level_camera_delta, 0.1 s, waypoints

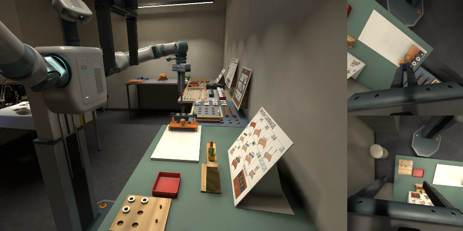R -131 16 523, 0 100 0, 20 0 98, 128. L 44 221 1226, 0 100 1, -58 -1 81, 11. Base. Camera 528, -1 30 95, 100 3 0

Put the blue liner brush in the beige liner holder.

R499500500500500500500 L518500428500500499489 B500500500
